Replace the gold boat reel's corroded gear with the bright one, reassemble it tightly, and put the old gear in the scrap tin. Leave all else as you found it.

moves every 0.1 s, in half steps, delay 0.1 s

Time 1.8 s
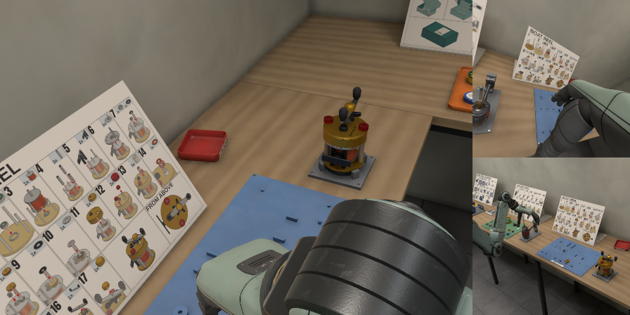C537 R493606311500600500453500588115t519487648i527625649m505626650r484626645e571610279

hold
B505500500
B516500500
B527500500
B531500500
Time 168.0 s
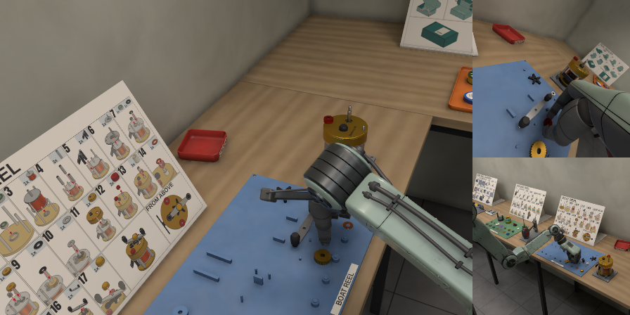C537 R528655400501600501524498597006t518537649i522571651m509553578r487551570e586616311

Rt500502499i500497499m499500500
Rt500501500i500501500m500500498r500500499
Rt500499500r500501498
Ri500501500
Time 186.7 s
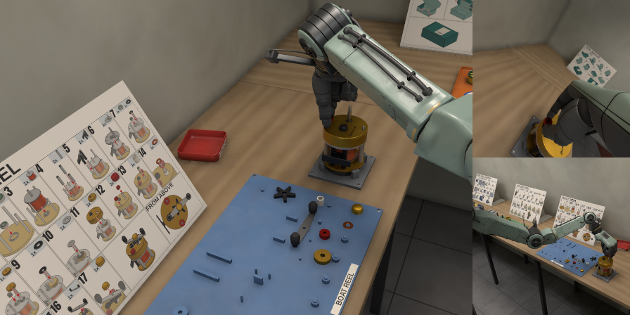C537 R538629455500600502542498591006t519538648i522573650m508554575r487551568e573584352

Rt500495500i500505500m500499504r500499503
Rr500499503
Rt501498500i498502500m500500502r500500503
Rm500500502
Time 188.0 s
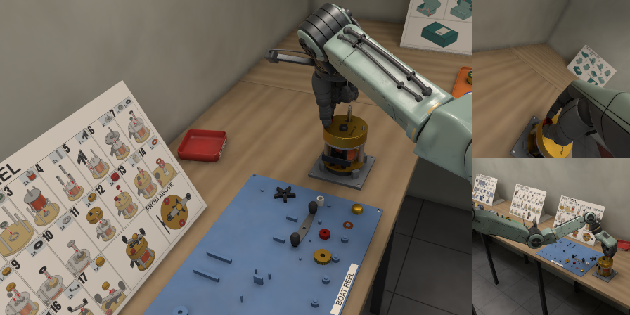C537 R538629455500600502542498591005t518539649i523572650m508553583r487550575e573584353

Rt496513498i505489497
Rt497513498i504488497r500500501
Rt498513498i502488497m500500501
Ri500489497
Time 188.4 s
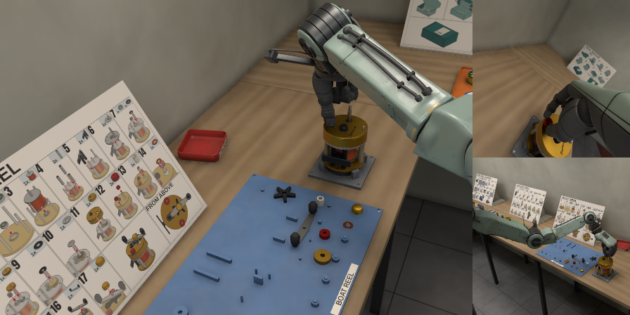C537 R537629455500600502542498591000t510543649i531568650m508553583r487550576e573584353

Rt496502500i502499500
Rt495499500i504502500
Rt496498500i504503500
Rt501495500i500505500
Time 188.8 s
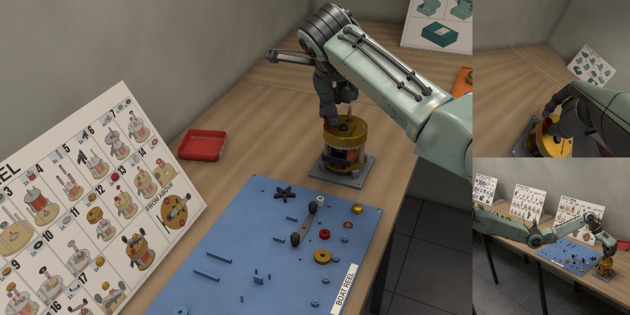C537 R538629455500600502542498591000t504544649i535567650m508553584r487550576e573584353

Rt508492500i493508500
Rt514491500i487508500
Rt515493500i487505500
Rt510499499i492499499
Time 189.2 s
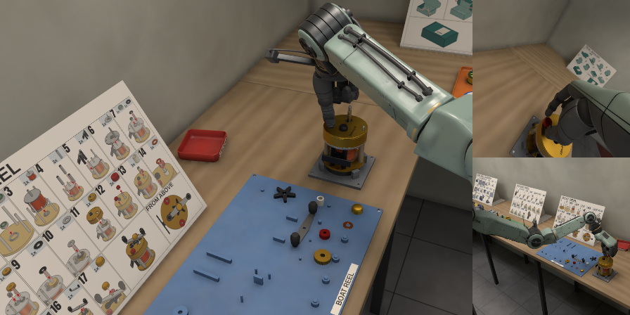C537 R538629455500600502542498591009t514536649i526576650m508553584r487550576e573584353

Rt505506499i498493499
Rt501511498i501489498
Rt498511498i501489498
hold
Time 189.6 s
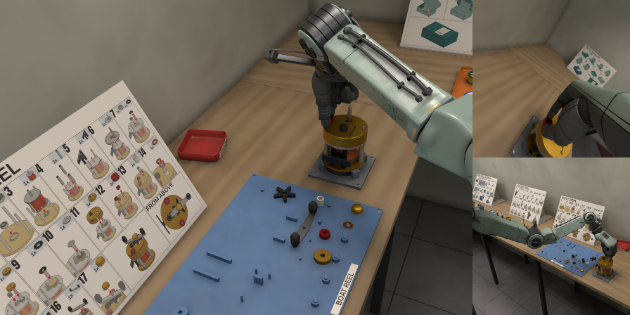C537 R538629455500600502542498591005t521538648i521573650m508553584r487550576e573584352

Rt497509498i502490498
Rt497510498i504490498
Rt496511498i505490497
Rt496512498i505489497
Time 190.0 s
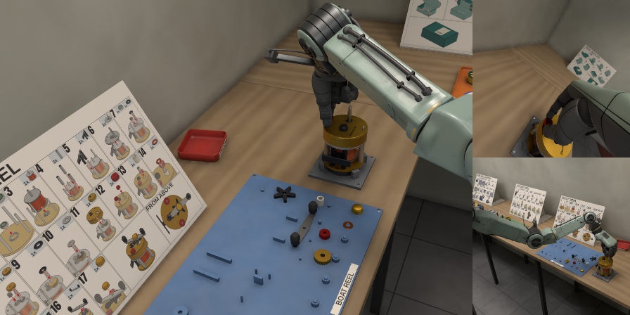C537 R537629455500600502542498591004t516539649i524572650m508553584r487550576e573584353

Rt497513498i504489497
Rt498513498i503488497
Rt500513498i502488497
Rt496503500i503497500
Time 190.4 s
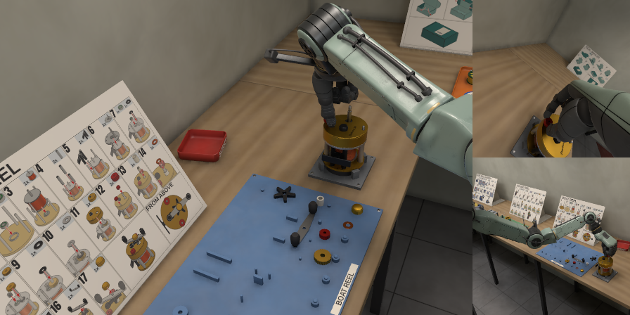C537 R537629455500600502542498591000t509543649i531568650m508553584r487550576e573584352

Rt496501500i504500500
Rt495499500i504502500
Rt499497500i502504500
Rt505493500i496507500
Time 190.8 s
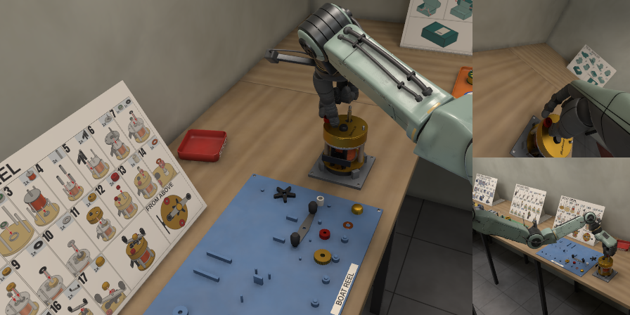C537 R538629455500600502542498591000t503544649i536567650m508553584r487550576e573584353

Rt512491500i489509500
Rt515492500i486507500
Rt512496499i490502499
Rt506503499i495495499
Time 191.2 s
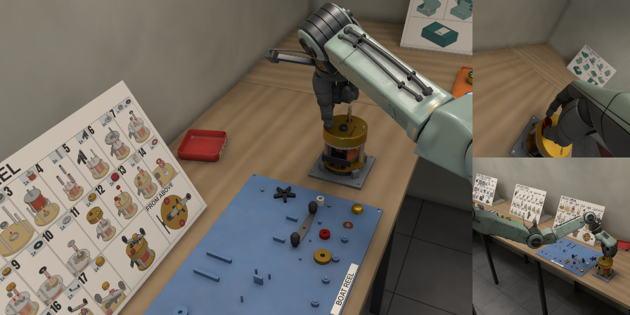C537 R538629455500600502542498591010t517535649i524577650m508553584r487550576e573584353

Rt503509498i500490498
Rt501512498i501489498
Rt498509498i501490498
Rt498509498i502491498
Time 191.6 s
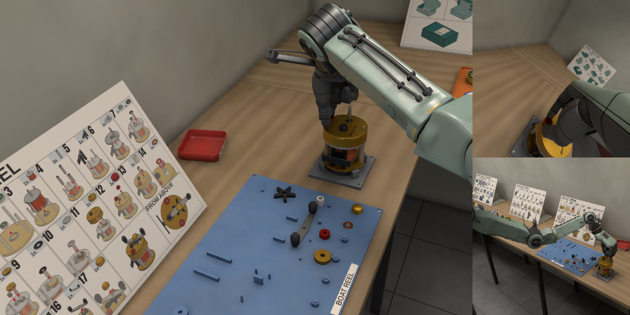C537 R538629455500600502542498591005t520539648i521572650m508553584r487550576e573584352

Rt497509498i504490497
Rt496510498i505490497
Rt496511498i505489497
Rt496513498i504489497
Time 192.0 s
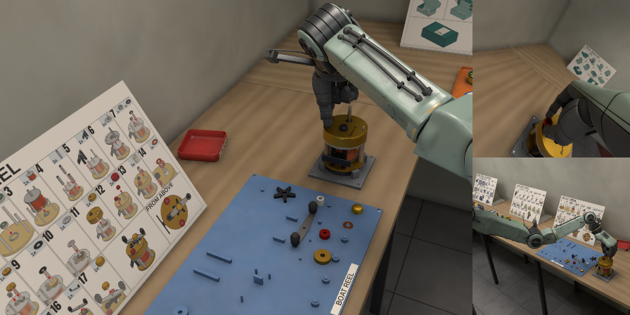C537 R538629455500600502542498591004t516539648i525571650m508553584r487550576e573584353

Rt497513498i503489497
Rt499513498i502488497
Rt501512498
Rt496502500i503499500
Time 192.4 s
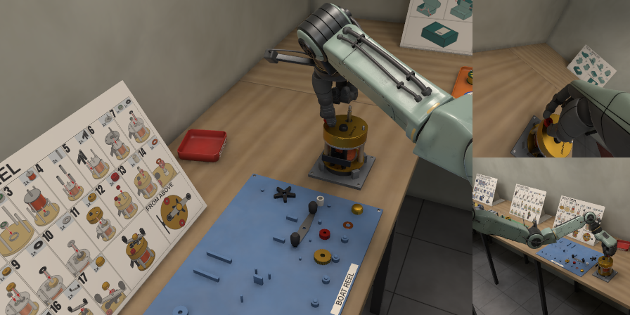C537 R537629455500600502542498591000t508544648i533566650m508553584r487550576e573584352

Rt495498500i504503500
Rt497497500
Rt502494500i499506500
Rt509492500i491508500
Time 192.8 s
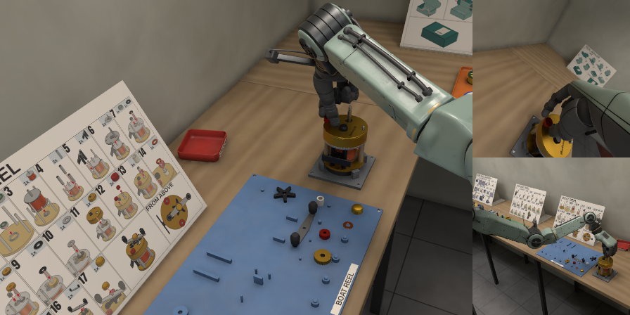C537 R538629455500600502542498591000t503543648i537568650m508553584r487550576e573584353

Rt514491500i486508500
Rt514495500i488504500
Rt509501500i494498500
Rt504508499i499492499
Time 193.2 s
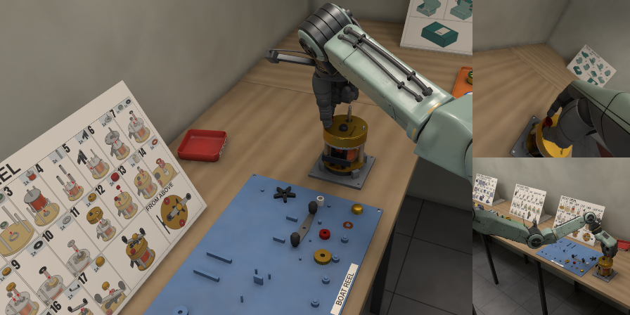C537 R538629455500600502542498591011t519535648i522576650m508553584r487550576e573584353

Rt502511498i501489498
Rt499510498i501490498
Rt498509498
Rt497509498i502490497
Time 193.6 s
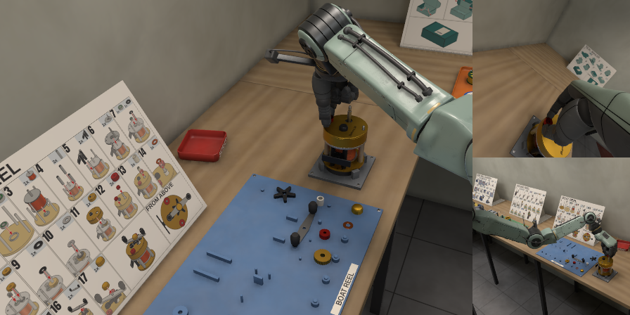C537 R538629455500600502542498591005t520539648i522572650m508553584r487550576e573584353

Rt497510498i504490497
Rt497511498i505490497
Rt497512498i505489497
Rt498513498i504489497
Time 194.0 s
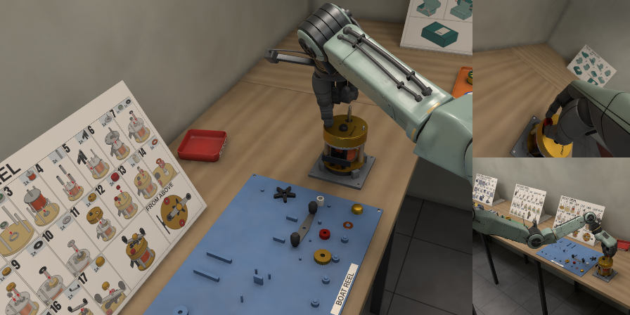C537 R537629455500600502542498591003t513540648i527571650m508553584r487550576e573584353

Rt499513498i502488497
Ri501489497
Rt497503500i502498500
Rt496500500i504502500
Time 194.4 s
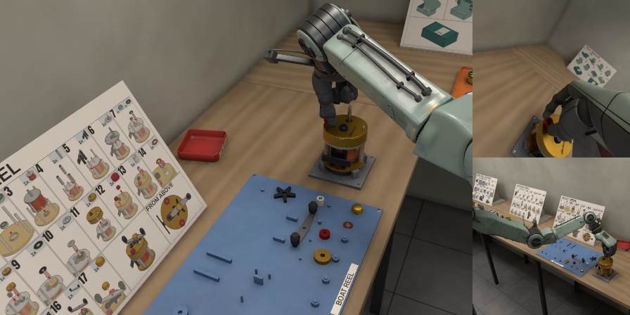C537 R537629455500600502542498591000t507545648i533565649m508553584r487550576e573584352

Rt496498500i504503500
Rt499496500i501505500
Rt506492500i494508500
Rt513491500i488508500
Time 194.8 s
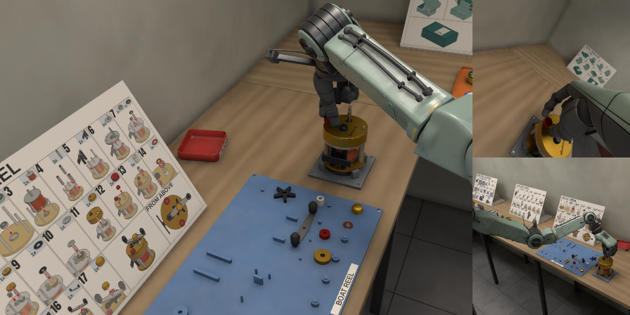C537 R538629455500600502542498591000t503543648i536569649m508553584r487550576e573584353

Rt515493500i486506500
Rt511498500i491501500
Rt506505499i497494499
Rt502510498i501489498
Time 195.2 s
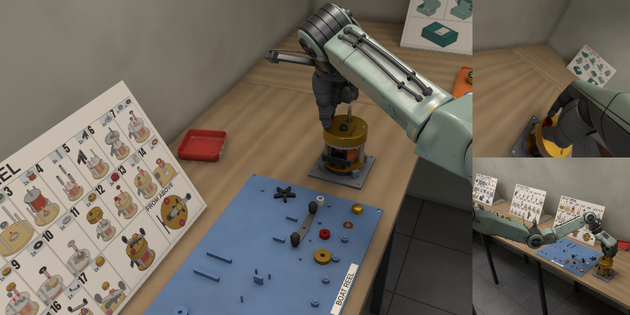C537 R538629455500600502542498591010t520535648i521576650m508553584r487550576e573584353

Rt501511498i502489498
Rt498509498i501491498
Ri501491498
hold
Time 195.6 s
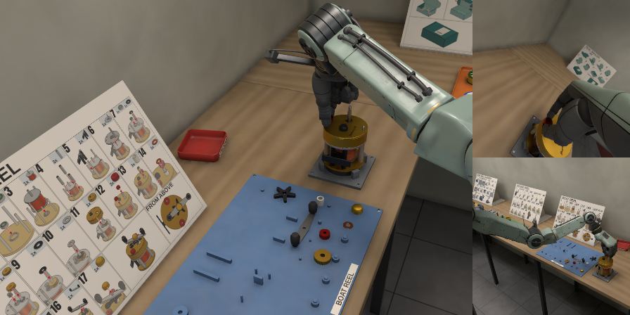C537 R538629455500600502542498591005t520539648i522572650m508553584r487550576e573584353

Rt499509498i502491498
Rt499509498i503491497
hold
Rt499510498
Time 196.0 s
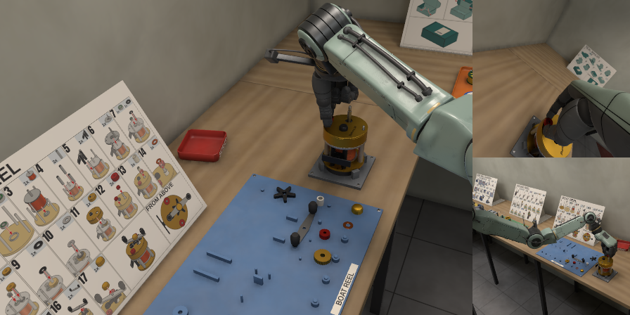C537 R538629455500600502542498591004t517539648i523572650m508553584r487550576e573584353

Ri502491498
hold
Rt500498500i502502500
Rt499495500i502505500
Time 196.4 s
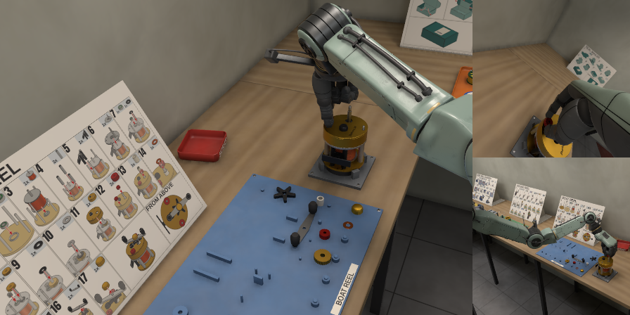C537 R537629455500600502542498591003t514540648i525571650m508553584r487550576e573584353

Ri501505500
Rt501496500i498504500
Rt504497500i495502500
Rt506498500i494501500
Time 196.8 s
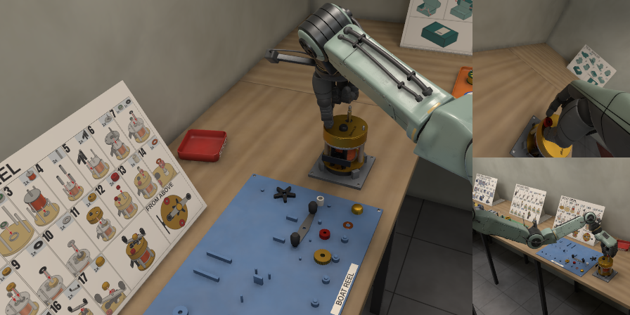C537 R538629455500600502542498591011t515535648i525577650m508553584r487550576e573584353

Rt505501500i496499500
Rt503505499i499495499
Rt501510498i501490498
Rt501512498i502488498
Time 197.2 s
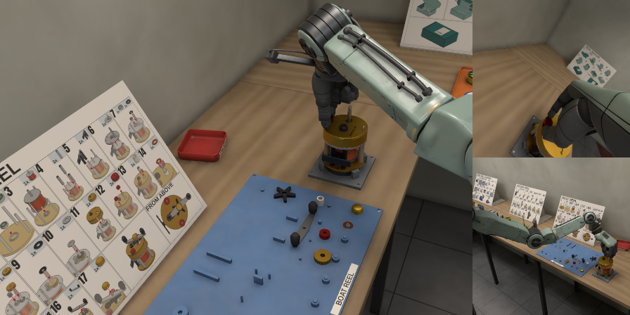C537 R538629455500600502542498591008t520537648i521575650m508553584r487550576e573584352

Rt499509499i502490498
hold
hold
Rt500509498
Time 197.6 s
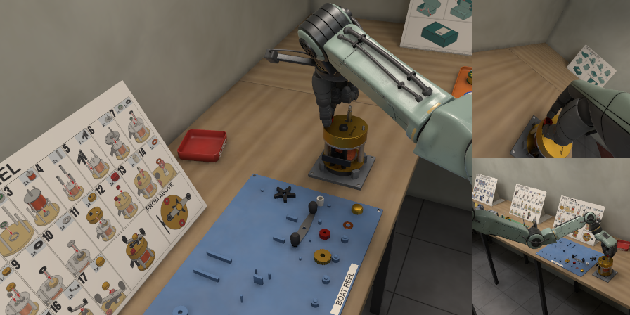C537 R538629455500600502542498591005t519539648i522572650m508553584r487550576e573584353

hold
hold
hold
Rt500509497
